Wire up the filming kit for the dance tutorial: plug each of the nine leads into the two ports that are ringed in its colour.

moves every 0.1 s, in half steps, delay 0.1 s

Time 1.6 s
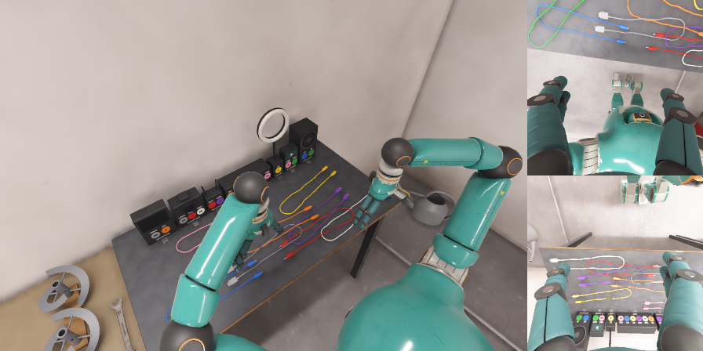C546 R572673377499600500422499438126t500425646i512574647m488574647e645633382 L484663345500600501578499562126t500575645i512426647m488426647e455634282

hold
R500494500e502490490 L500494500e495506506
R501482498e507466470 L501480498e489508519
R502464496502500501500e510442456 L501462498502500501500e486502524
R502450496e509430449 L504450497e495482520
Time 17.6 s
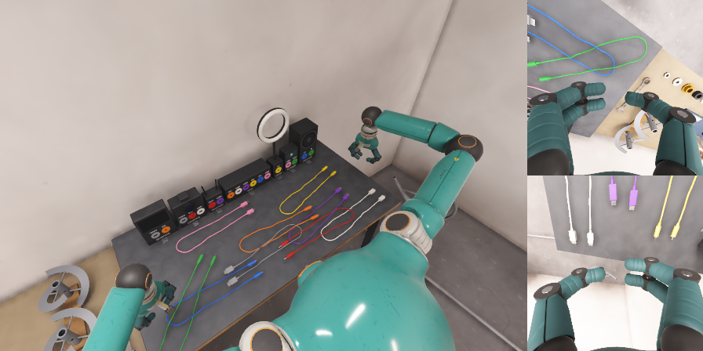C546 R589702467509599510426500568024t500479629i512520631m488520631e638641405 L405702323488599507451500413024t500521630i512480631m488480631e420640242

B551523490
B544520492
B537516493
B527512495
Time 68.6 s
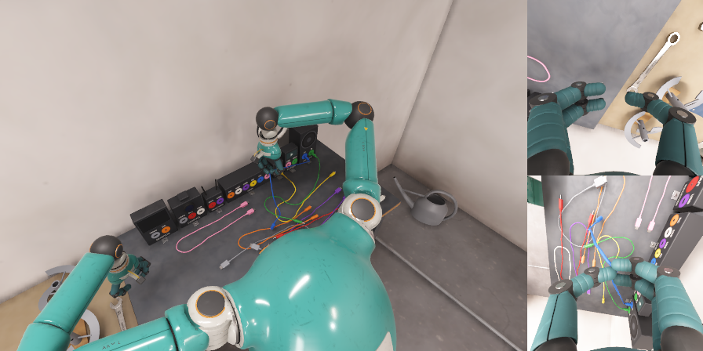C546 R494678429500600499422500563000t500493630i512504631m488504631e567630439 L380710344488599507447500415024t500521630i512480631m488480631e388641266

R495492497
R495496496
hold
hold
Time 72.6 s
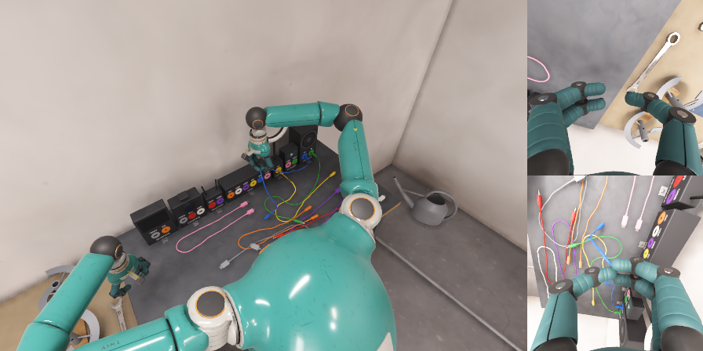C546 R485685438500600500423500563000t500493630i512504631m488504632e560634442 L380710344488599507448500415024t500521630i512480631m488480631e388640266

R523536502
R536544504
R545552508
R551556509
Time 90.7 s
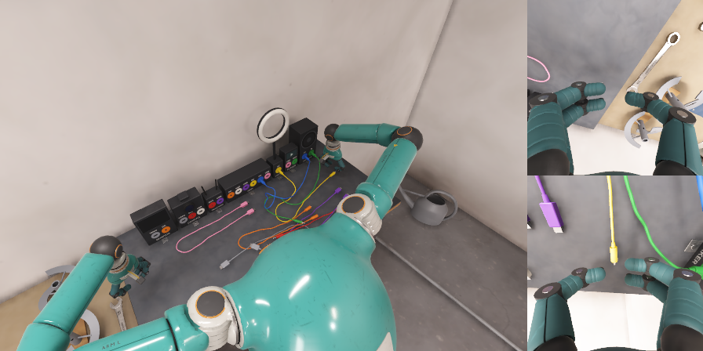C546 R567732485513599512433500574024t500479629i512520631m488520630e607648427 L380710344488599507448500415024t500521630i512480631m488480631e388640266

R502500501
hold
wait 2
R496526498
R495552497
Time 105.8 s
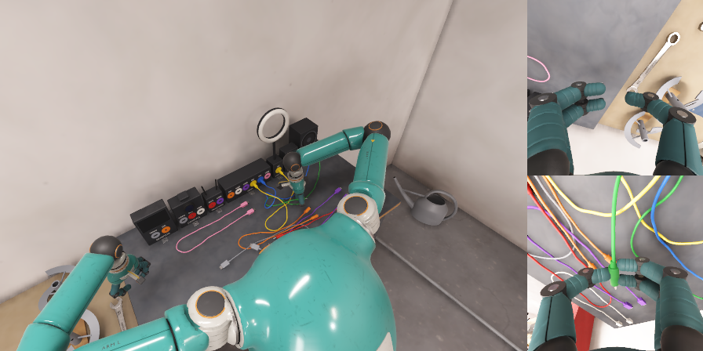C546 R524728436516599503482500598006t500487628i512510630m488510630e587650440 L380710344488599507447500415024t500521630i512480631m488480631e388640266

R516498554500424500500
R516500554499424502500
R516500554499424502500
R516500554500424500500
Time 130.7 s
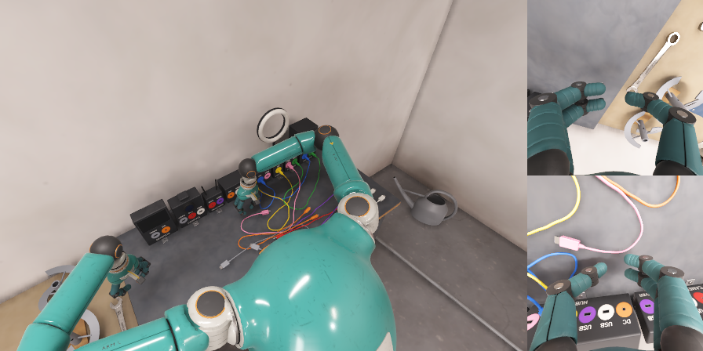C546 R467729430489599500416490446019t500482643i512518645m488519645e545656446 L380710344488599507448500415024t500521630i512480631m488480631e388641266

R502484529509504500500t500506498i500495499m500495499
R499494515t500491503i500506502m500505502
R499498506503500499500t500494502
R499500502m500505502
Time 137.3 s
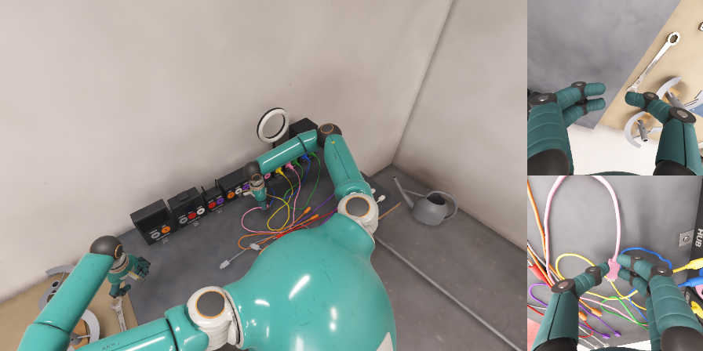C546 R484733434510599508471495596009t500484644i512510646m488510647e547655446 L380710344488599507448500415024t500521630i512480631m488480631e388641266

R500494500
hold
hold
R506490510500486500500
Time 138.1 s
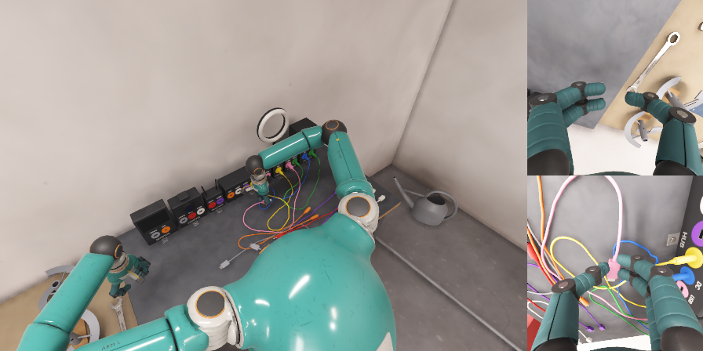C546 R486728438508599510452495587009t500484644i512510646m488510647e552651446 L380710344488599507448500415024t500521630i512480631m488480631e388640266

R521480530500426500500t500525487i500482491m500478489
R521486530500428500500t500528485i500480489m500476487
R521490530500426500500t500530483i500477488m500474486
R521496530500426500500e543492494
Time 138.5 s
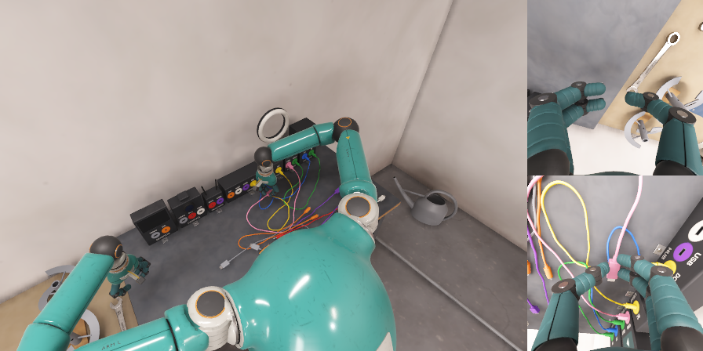C546 R490723444501599512413495550009t500484644i512510646m488510647e562649446 L380710344488599507448500415024t500521630i512480631m488480631e388641266

R521502530500426500500
R520506532500426500500t500528485i500479489m500475487
R522508533500426500500t500522489i500483492m500480490
R522510533500426500500t500521490i500484493m500481491
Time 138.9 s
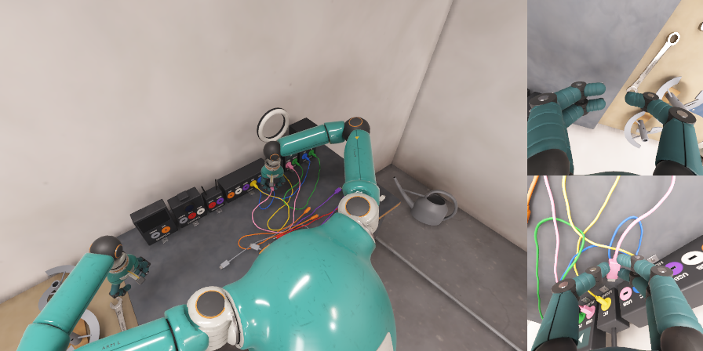C546 R495723451495599511400495497008t500485644i512510646m488510647e570649445 L380710344488599507448500415024t500521630i512480631m488480631e388640266

R522514533500428500500t500524488i500482491m500478489
R516518536501432498500t500521490i500484493m500481491
R509518537501440498500
R501516531500456500500e492506503
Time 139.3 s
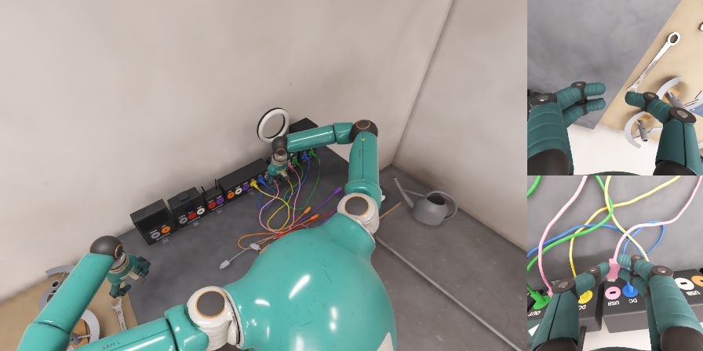C546 R499726458490599506416495447009t500485644i512510646m488510647e576651444 L380710344488599507447500415024t500521630i512480631m488480631e388640266

R495514524500474500500
R493508514500488500500
R497504505500494500500
hold
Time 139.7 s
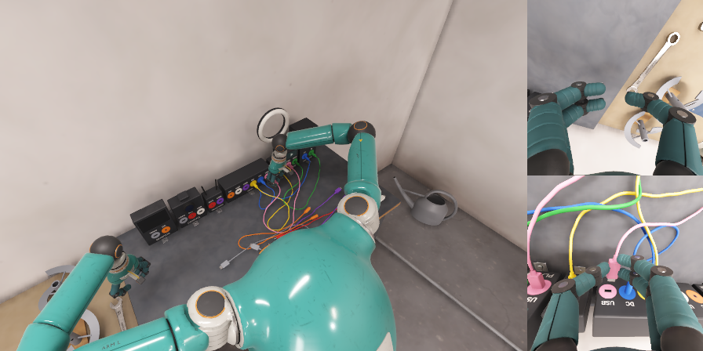C546 R498729463489599503430495429009t500484644i512510646m488510647e575653444 L380710344488599507448500415024t500521630i512480631m488480631e388640266

hold
hold
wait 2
R496500514496500505500
R490502526489498510500
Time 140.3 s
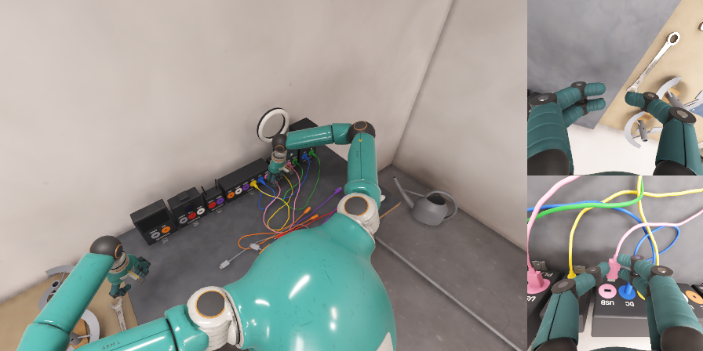C546 R498729464489599503431495428009t500484644i512510646m488510647e575653444 L380710344488599507448500415024t500521630i512480631m488480631e388640266

R487506527489498510500
R489508524492498507500
R490510517
R492512512
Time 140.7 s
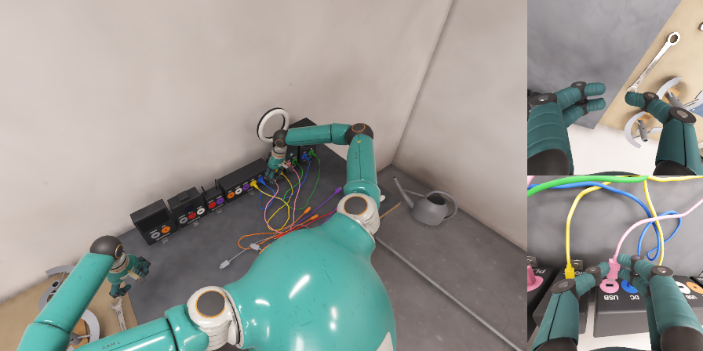C546 R496730469482598496432485428009t500484644i512510646m488510647e574656445 L380710344488599507448500415024t500521630i512480631m488480631e388640266

R493510510
R493504510
R496502509
R496502509
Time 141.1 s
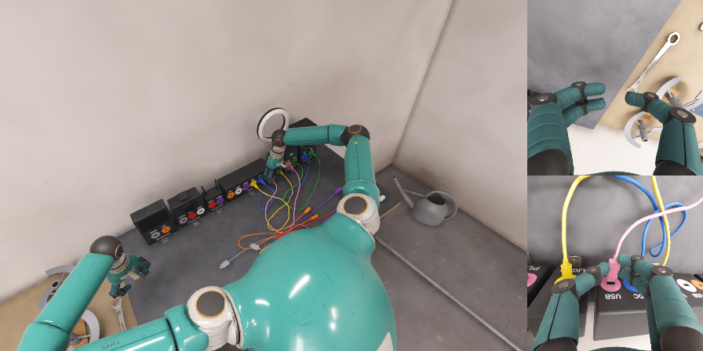C546 R494732471482598496432484428009t500484644i512510646m488510647e571657445 L380710344488599507448500415024t500521630i512480631m488480631e388640266

R494502508
R493500510
R494500513t500524488i500482491m500478489
R493500514t500527485i500479489m500476487
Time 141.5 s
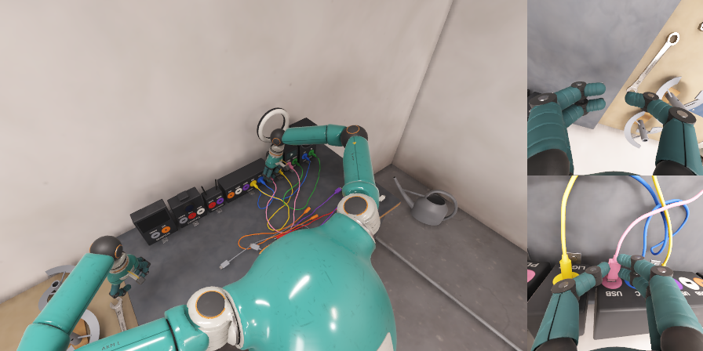C546 R493732472482598495433484428009t500485644i512510646m488510647e570658446 L380710344488599507448500415024t500521630i512480631m488480631e388640266

R493500514t500529483i500477487m500473485
hold
hold
Ri500477488
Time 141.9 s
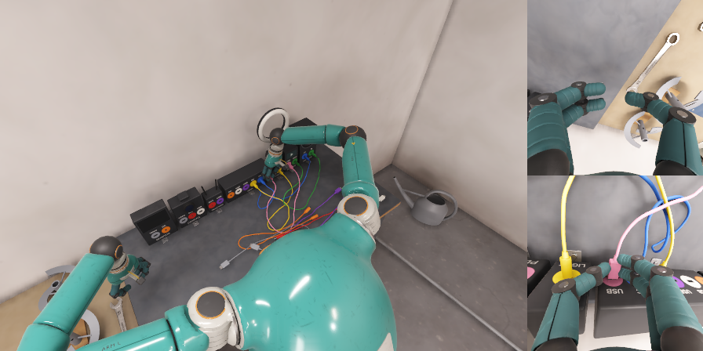C546 R492732473482598495433484428008t500486644i512511646m488511647e569658446 L380710344488599507447500415024t500521630i512480631m488480631e388640266

hold
R496500509
R492500512
R491498514
R490498515
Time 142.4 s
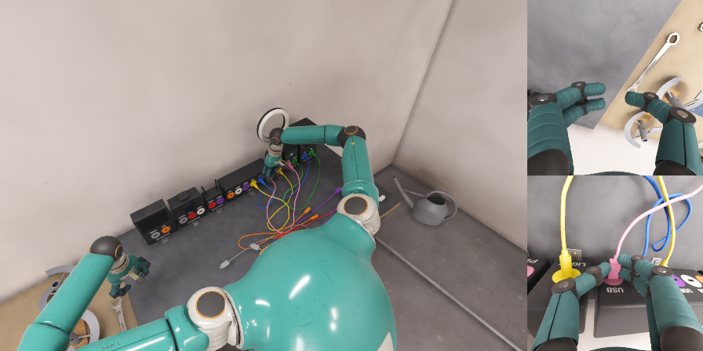C546 R492732474483598495433484428008t500486644i512511646m488511647e568659446 L380710344488599507447500415024t500521630i512480631m488480631e388640266

R490500515
hold
R496500509
R498500504
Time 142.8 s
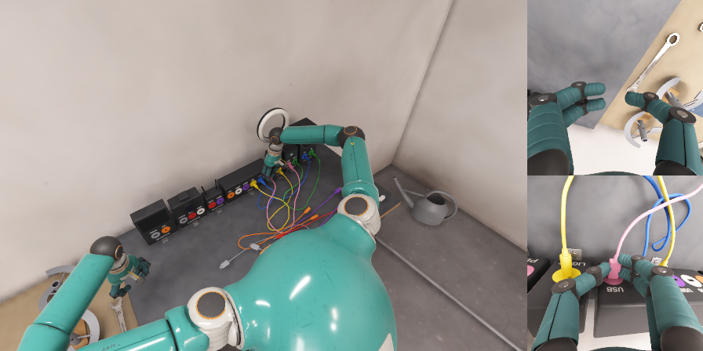C546 R492732474483598494433484428008t500486643i512511646m488511647e567659446 L380709344488599507447500415024t500521630i512480631m488480631e388640266

hold
hold
hold
R498502504t500526486i500479489m500476487 L518502513500504500500
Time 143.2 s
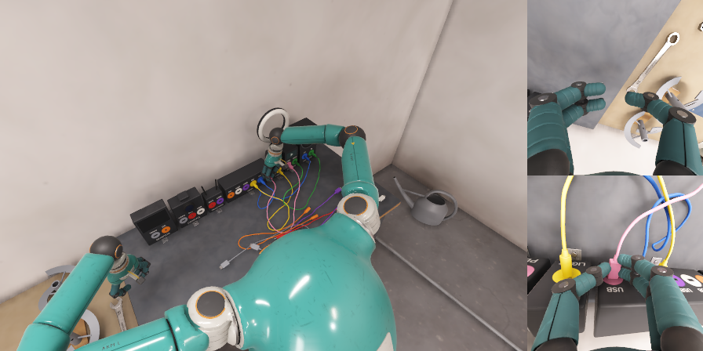C546 R492732474482598495432484428008t500486643i512511646m488511647e568658446 L380710344488599507448500415024t500521630i512480631m488480631e388640266

R499502502t500514494i500491495m500488493 L541506526500512500500
Rt500499500i500504499m500503498 L567510541500522500500
Rt500493502i500509501m500509500 L587512550500528500500
R500500500t500492502i500509501m500509500 L598512555502536501500
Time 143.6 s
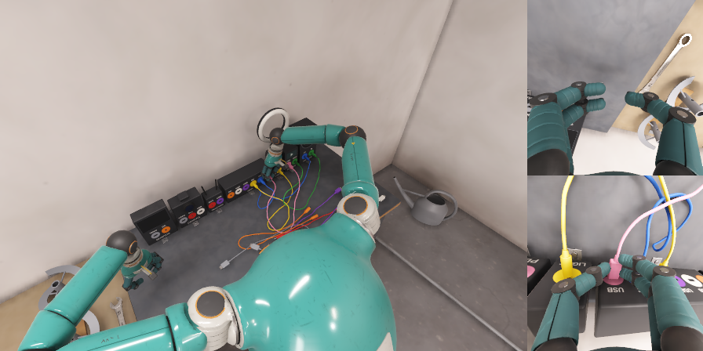C546 R492732474482598496432485428011t500485644i512513645m488514646e569658446 L391711351489599508438500421024t500521630i512480631m488480631e386641271

R500496500t500492502i500509501m500508500 L601512557502544501500
R506478496t500497501i500505501m500503500 L601512559500548500500e477508604
R518460491t500496500i500505500m500504500 L601514559501550498500e486506613
R535454488501506498500t500496500m500504500 L601512557503554499500
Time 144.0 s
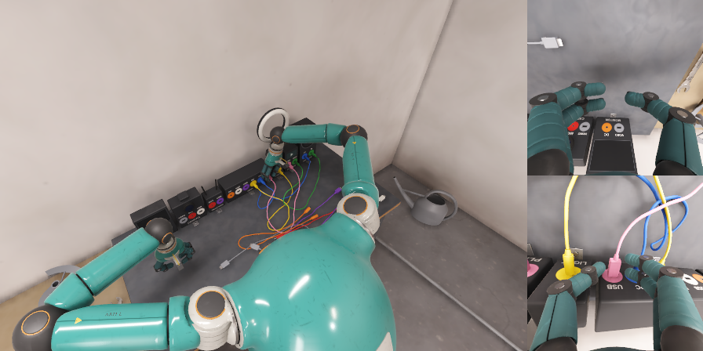C546 R493729473482598496433485428027t500477646i512522647m488521647e570657446 L413714364491599512416499446024t500521630i512480631m488480631e380644291

R551458482501514498500e550466484 L601512557503556499500
R573462472504524497500m500502500e575462472 L601512559503558499500
R594470465506534496500e592462460 L600514560501558498500
R607472460508544493500 L600514560500556500500
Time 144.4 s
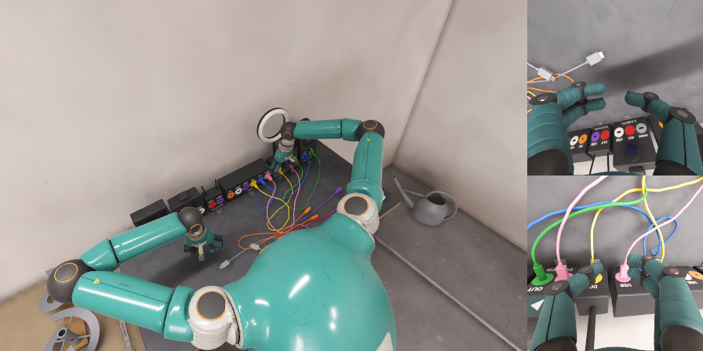C546 R506720469484599501423488437034t500474646i512525646m488525647e582650442 L436717377498599516401500486024t500521630i512480631m488480631e380646317

R612472456506550492500 L602514559503556499500
R609472456504550491500 L601512559503554499500
R608470458504546491500 L600512560503554499500e560514602
R596476466504536491500 L600512560501550498500e568514594
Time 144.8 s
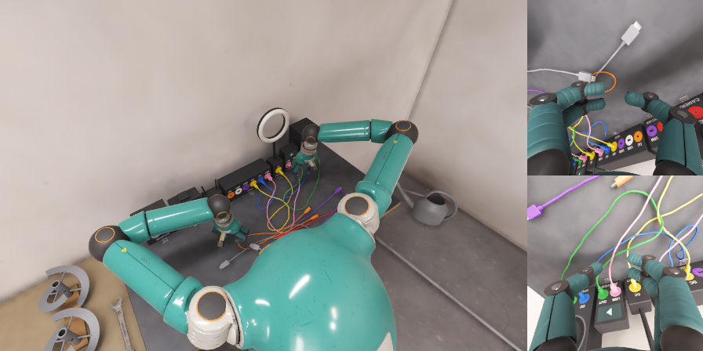C546 R531714460492599511405496469034t500474646i512525646m488525647e602644429 L459720391504599516404499528024t500521630i512480631m488480631e389651343

R578480471501526494500 L601514559501546498500e573518585
R556484480500516496500 L600512560503542499500e579516577
R537490487 L596514559501536498500e580516569
R519496493 L584512551501528498500
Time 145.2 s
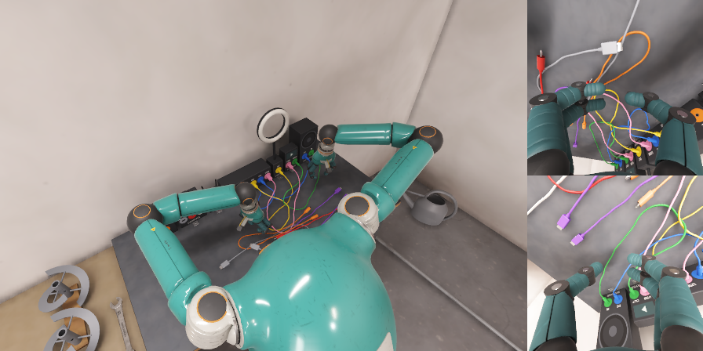C546 R547710454498599514401500486034t500474646i512525646m488525647e614640417 L481723404509599514419500559024t500521630i512480631m488480631e406654363

R505500498500500500500 L570508540503518499500
L551504528503510499500
L534504521
L516502512
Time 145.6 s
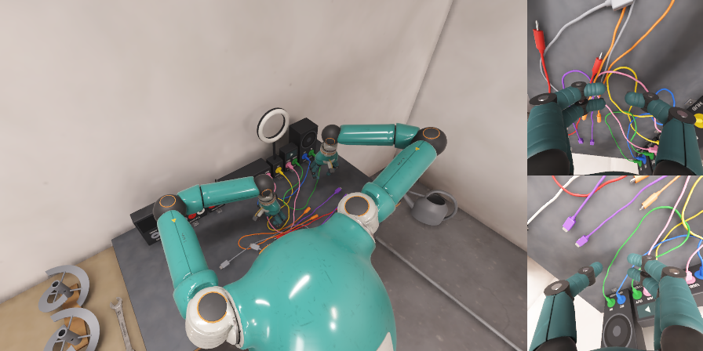C546 R548710454498599514401500486034t500474646i512525646m488525647e616640415 L495724412511599513427500568024t500521630i512480631m488480631e420657373

hold
hold
hold
B500498500
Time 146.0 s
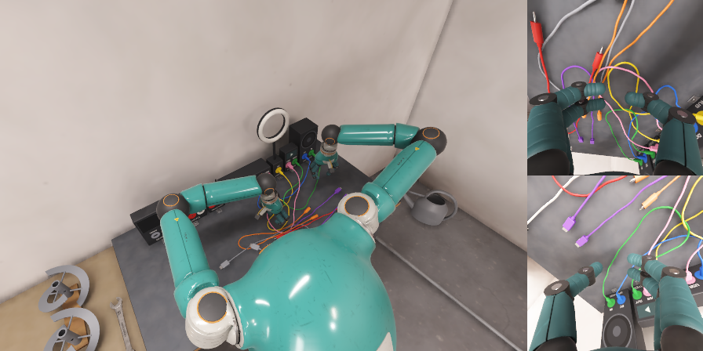C546 R548710454498599514401500486034t500474646i512525646m488525647e616640415 L496724413512598513427500568024t500521630i512480631m488480631e422657374

B499494500
B499488500
B499482501
B499476501
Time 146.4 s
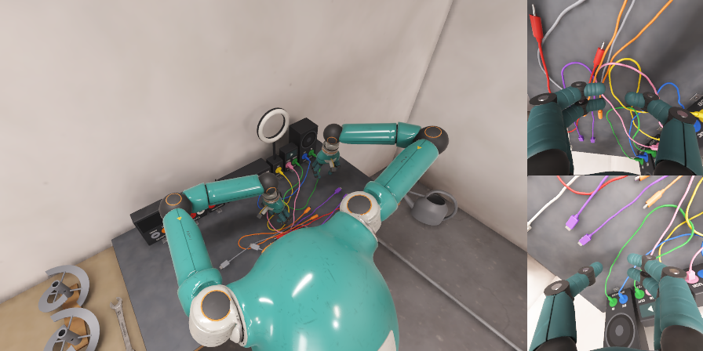C546 R551710455498599514401500486034t500474646i512525646m488525647e618640416 L499724414512598513427500568024t500521630i512480631m488480631e424657375

B499471501
B499468500
B499466500
B498466501
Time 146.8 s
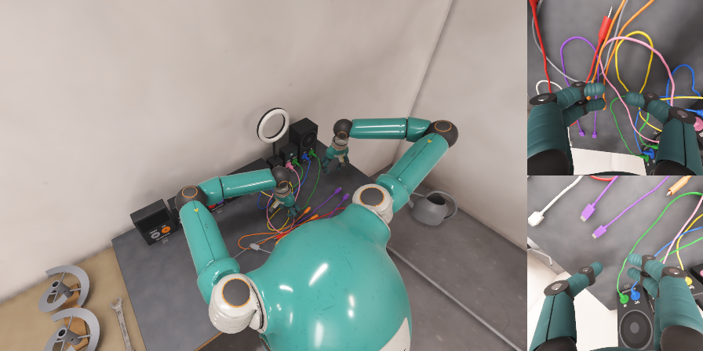C546 R562710462498599514401500485034t500474646i512525646m488525647e628640422 L510724421512598513426500568024t500521630i512480631m488480631e434657381

B498466501
B499468501
B499471501
B499474501
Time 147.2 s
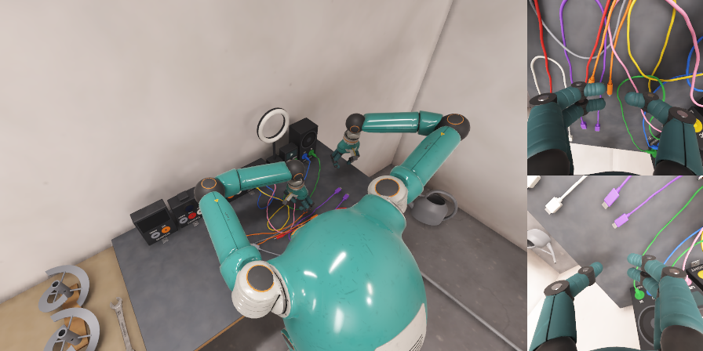C546 R574710470498599514401500485034t500474646i512525646m488525647e641640430 L522724428511598513426500568024t500521630i512480631m488480631e447657388

B499480500
B499486500
B499492500
hold
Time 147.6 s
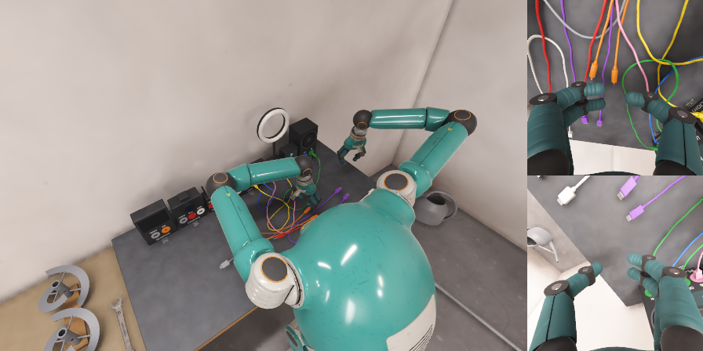C546 R581710474498599514401500485034t500474646i512525646m488525647e648640435 L529724433511598513426500567024t500521630i512480631m488480631e455657393

hold
L501518498
L503534499
L503534499498502499500
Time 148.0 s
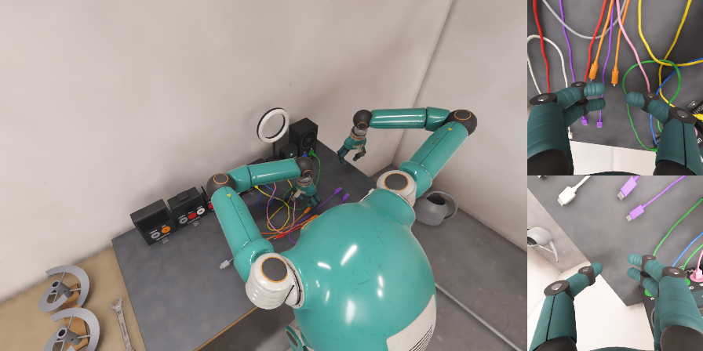C546 R581710474498599514401500485034t500474646i512525646m488525647e649640435 L529727432511598513426500567024t500521630i512480631m488480631e455658393

L503526499
L501516498
L500508500
hold
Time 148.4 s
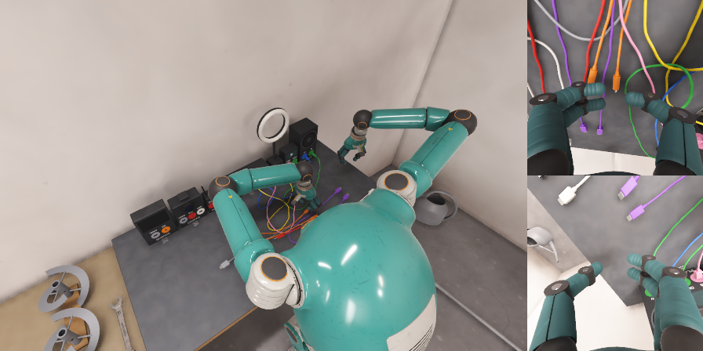C546 R581710474498599514401500485034t500474646i512525646m488525647e649640435 L530732432512599512427500568024t500521630i512480631m488480631e456662394

hold
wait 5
L505520504t500498499i500501499m500501499
L508540511t500494497i500504498m500504498
L507550508500502500500t500497499i500502499m500502499
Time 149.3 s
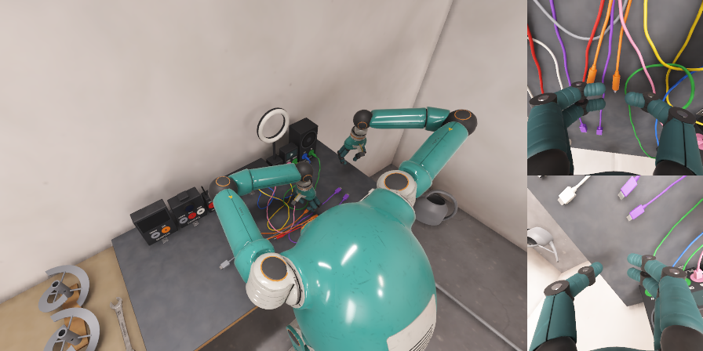C546 R581710474498599514401500485034t500474646i512525646m488525647e649640435 L530734433512599512427500568023t500521630i512480631m488480631e456663394

L505548504t500494497i500505498m500505498
L502538501t500492496i500507497m500507497
L500528500t500500501i500500501m500500501
L499522502t500505503i500497502m500497502
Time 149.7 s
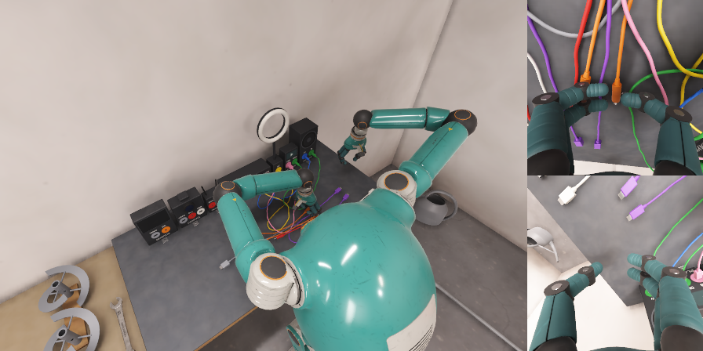C546 R581710474498599514401500485034t500474646i512525646m488525647e649640435 L531744434512599512427500569012t500514626i512485628m488485628e458670395

L500518500
L502518496i500494503
L502516496502500501500i500493505
Li500492505
